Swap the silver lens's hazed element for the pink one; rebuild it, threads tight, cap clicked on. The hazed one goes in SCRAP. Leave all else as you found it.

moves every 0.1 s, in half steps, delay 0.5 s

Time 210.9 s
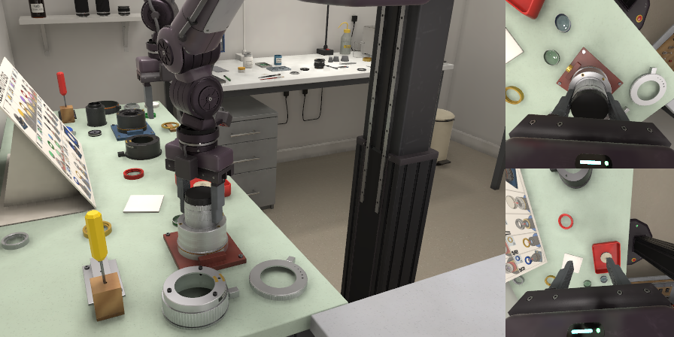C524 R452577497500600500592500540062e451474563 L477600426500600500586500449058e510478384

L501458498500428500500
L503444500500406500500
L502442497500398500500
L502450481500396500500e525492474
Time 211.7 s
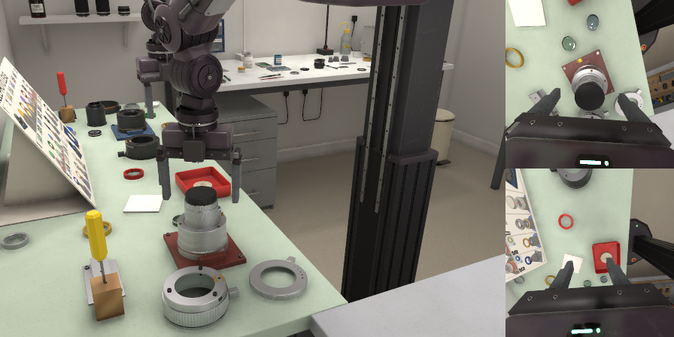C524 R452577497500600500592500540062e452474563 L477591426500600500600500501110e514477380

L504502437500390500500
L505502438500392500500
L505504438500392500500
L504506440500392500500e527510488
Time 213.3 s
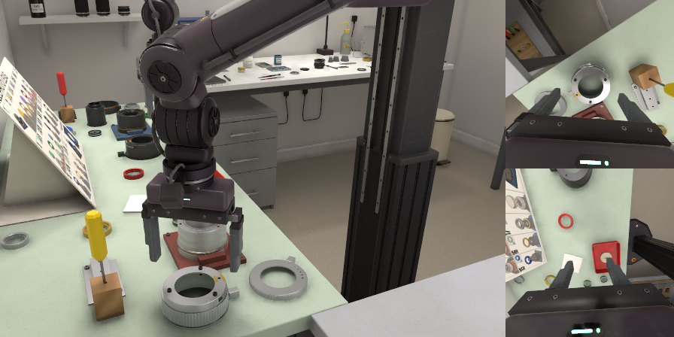C524 R452576497500600500592500540062e452474563 L479600388500600501402500519110e539491366

L499514502
L499530502
L500536503
L502536501
L502526501
L503516502
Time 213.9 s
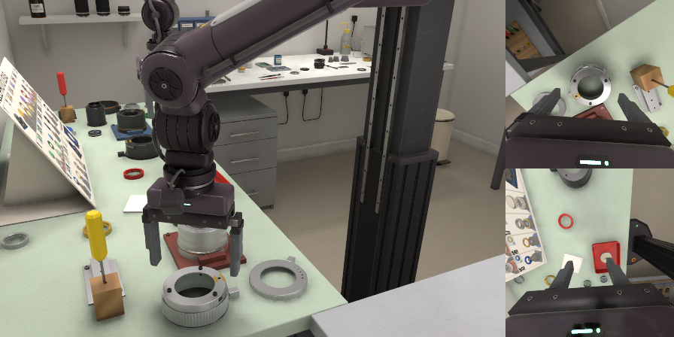C524 R452576497500600500592500540062e452474563 L479601388500600500402500520110e539492366

L503508500e491498505
hold
hold
L502498501500500500468
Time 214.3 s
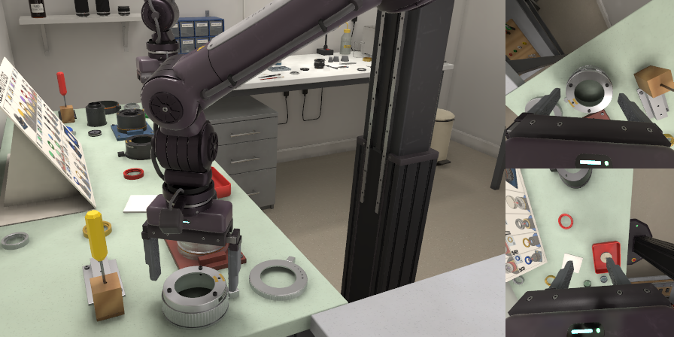C524 R452577497500600500592500540062e452474563 L478608388500600500402500520110e536496369

hold
hold
hold
hold
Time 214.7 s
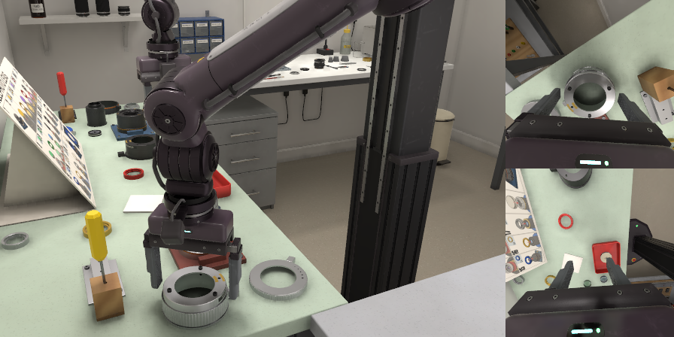C524 R452576497500600500592500540062e452474563 L478611388500600500402500520110e535496369

hold
hold
hold
L502480501
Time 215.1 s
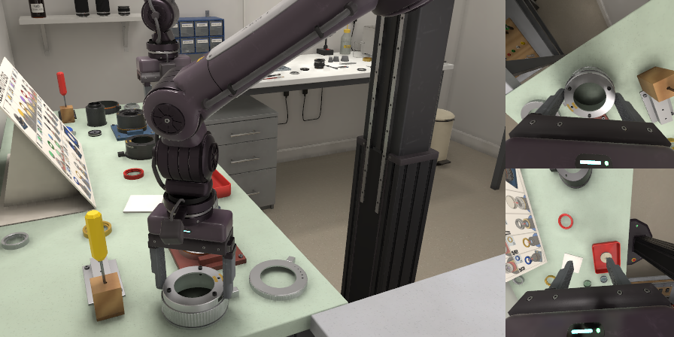C524 R452577497500600500592500540062e451474563 L478611388500600501402500520093e535496369

L502460501
L502436501
L504416501
L503406502
L501408508
L500418526
L500432546
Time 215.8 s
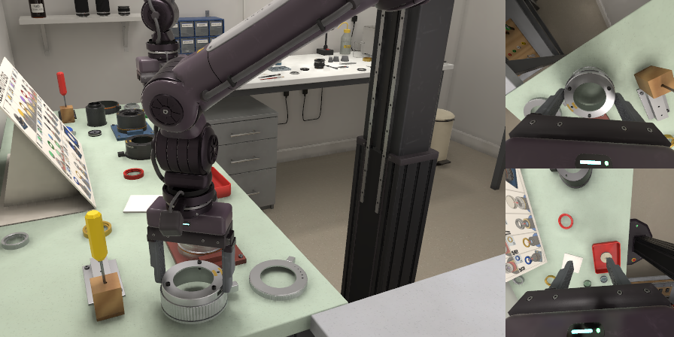C524 R452577497500600500592500540062e452474563 L478607388500600500402500520093e536495368

L499456566
L499478583e458498518
L500494591e446490524
L502498591e445494528
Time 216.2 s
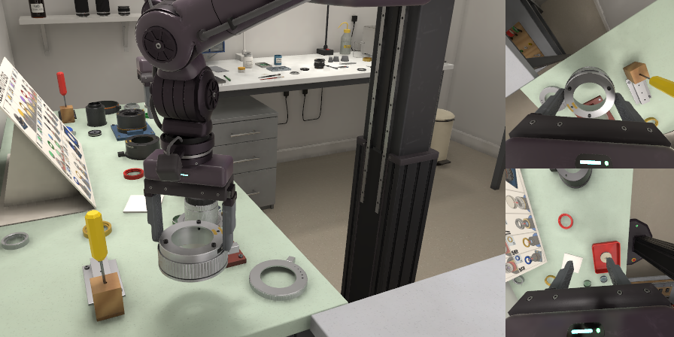C524 R452576497500600500592500540062e452474563 L479588389500600500402500520093e541486364

L501498582e448500530
L503502571e450496532
L501514554e459502529
L502528540e470512525
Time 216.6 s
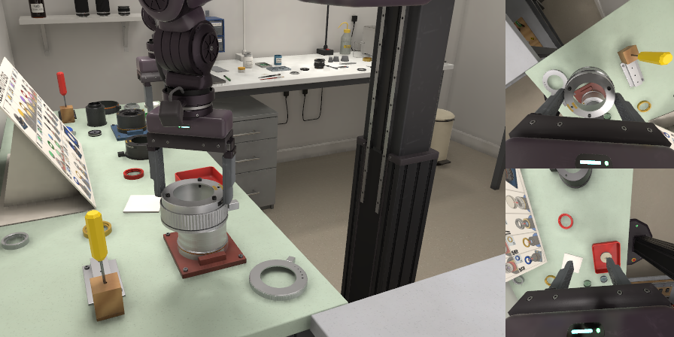C524 R452577497500600500592500540062e451474563 L478578402500600500402500520093e536484365

L504534521
L502532504
L503528500
L503522500
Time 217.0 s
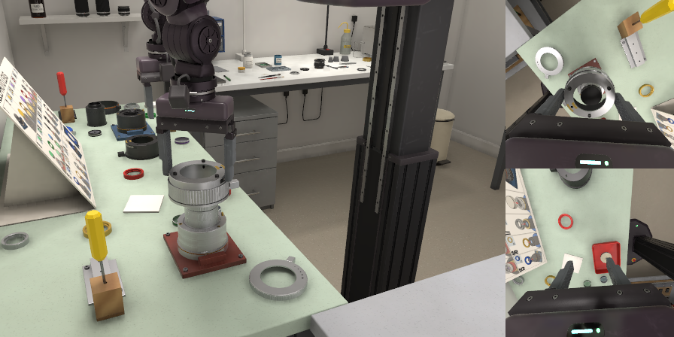C524 R452577497500600500592500540062e451474563 L478578421500600500402500520093e525483371

hold
L503500500
L503498500
hold
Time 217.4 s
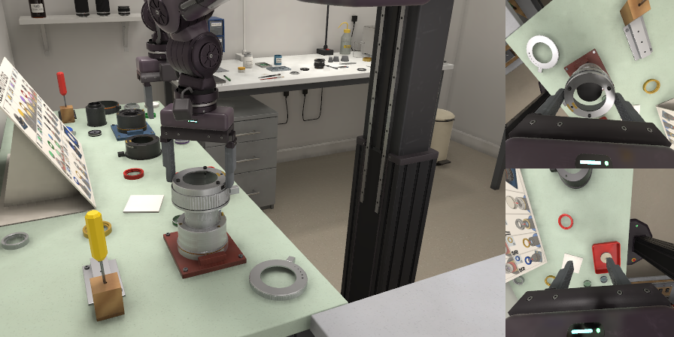C524 R452577497500600500592500540062e451474563 L477585426500600500402500520093e521486375

hold
L503502500
L503508500
L503512500
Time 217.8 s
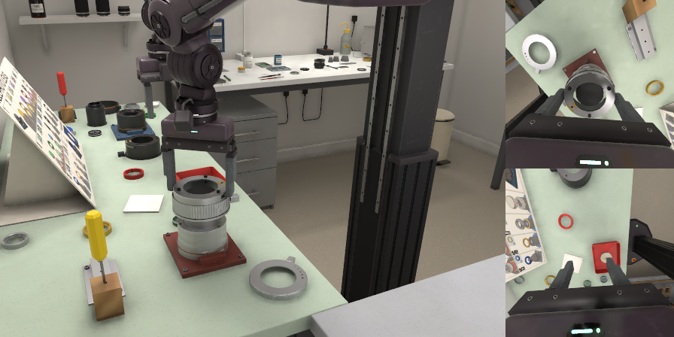C524 R452577497500600500592500540062e452474563 L478589426500600500402500520093e521487375

L500514500
L502514501
L503514500
L503514500
L503514500
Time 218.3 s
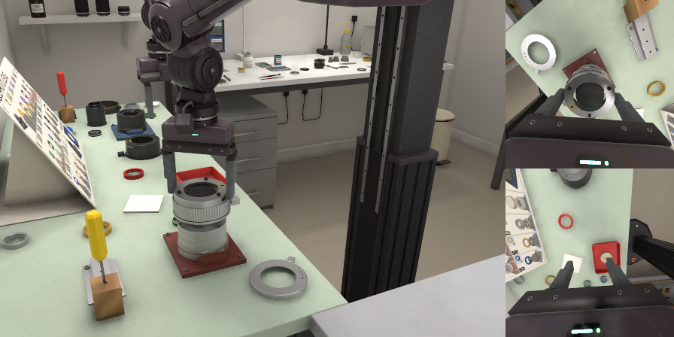C524 R452577497500600500592500540062e452474563 L478590426500600500402500520093e521488375

L503514500
L503512500
L502506501
hold
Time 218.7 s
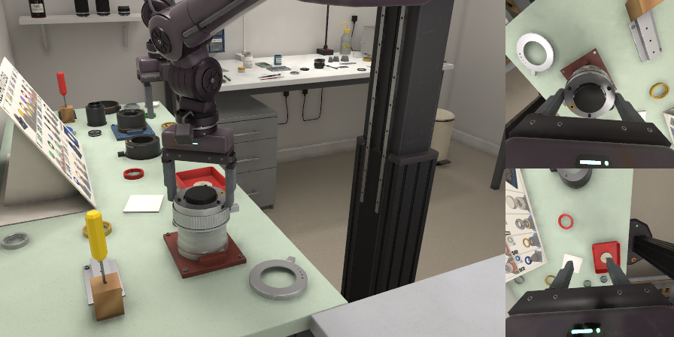C524 R452577497500600500592500540062e452474563 L477594426500600500402500520093e521490376

L503498500
hold
L503500500
L502508501
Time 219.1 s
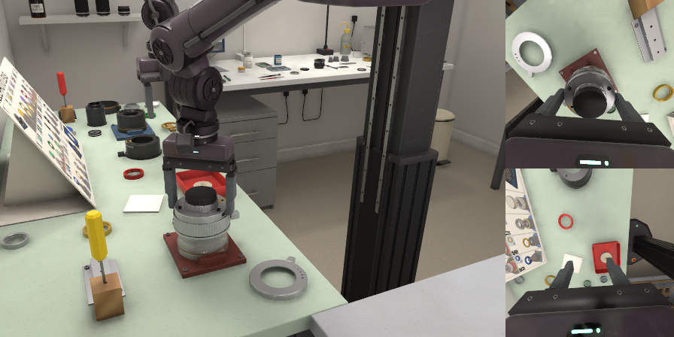C524 R452577497500600500592500540062e452474563 L478597426500600500402500520093e521492377

L502516501
L503518500
L503518500
L503514500
L503508500
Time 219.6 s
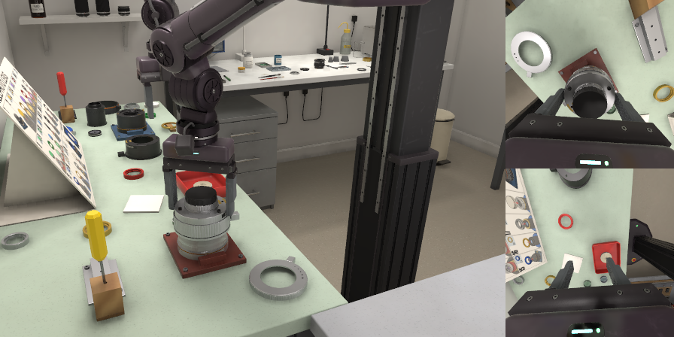C524 R452577497500600500592500540062e452474563 L477598426500600500402500520093e521492377

L502504501
L502504501
L503502500
hold
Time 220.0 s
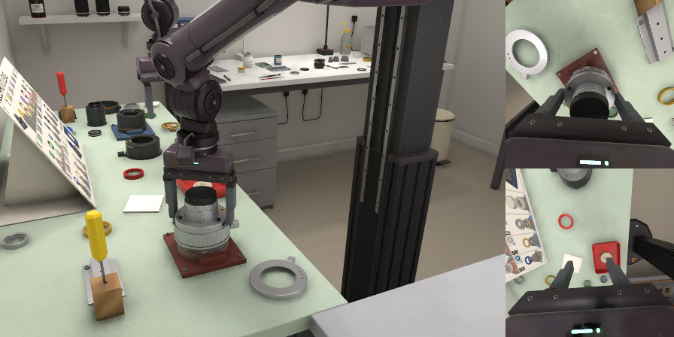C524 R452577497500600500592500540062e452474563 L477603426500600500402500520093e521494378

hold
L503500500500500500517
hold
hold
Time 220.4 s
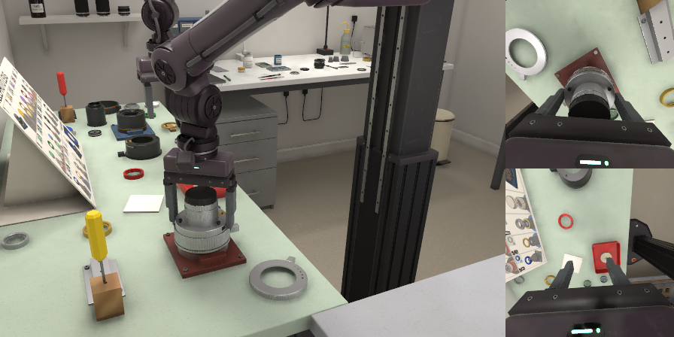C524 R452577497500600500592500540062e452474563 L477604426500600500402500520093e520495379

hold
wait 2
L503486500
L503464500
L501442498499504502500
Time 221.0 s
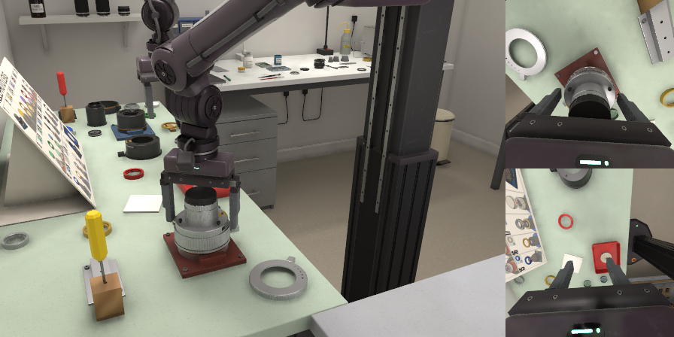C524 R452577497500600500592500540062e451474563 L477604426500600500402500520110e520496379

L500428500500512500500e496458486
L491426488500518500460e494452488
L479436471500520500460
L464448452500522500460
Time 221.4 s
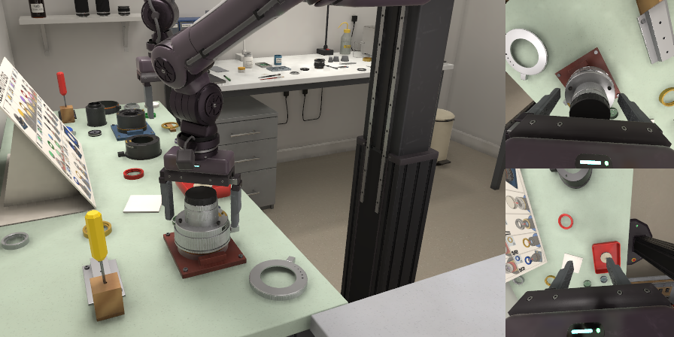C524 R452577497500600500592500540062e451474563 L478602426500600500402500520110e521495379

L451456433498526499500
L439458422500528500460
L433458414500530500467
L436466414500530500500
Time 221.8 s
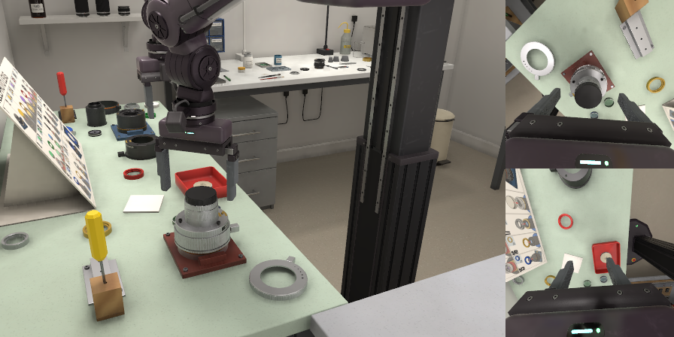C524 R452576497500600500592500540062e452474563 L476587424500600500405500530110e521487375

L441480423500526500500
L451490433499522502500
L459496445499518502500
L471498459499514502500
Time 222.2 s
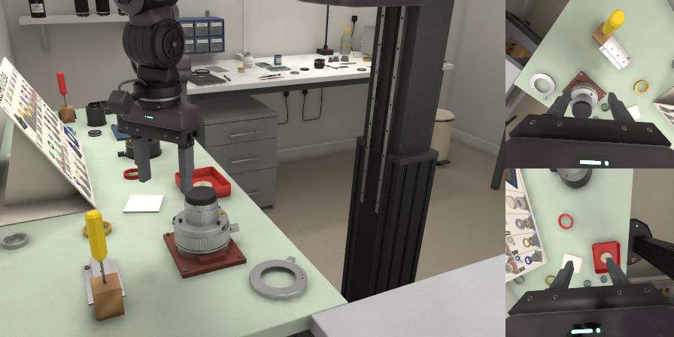C524 R452577497500600500592500540062e451474563 L464577409500600500413500548070e521479373

L481498472499510502500
L490498484500506500500
hold
L503498500
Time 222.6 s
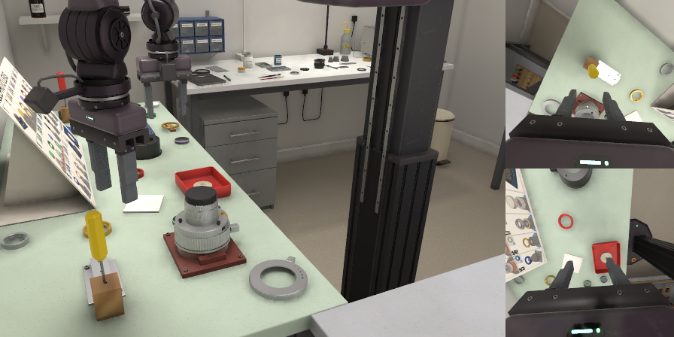C524 R452577497500600500592500540062e452474563 L451574392500600500423500564050e518475376

L503498500499500502500
hold
hold
L500518503498504499500
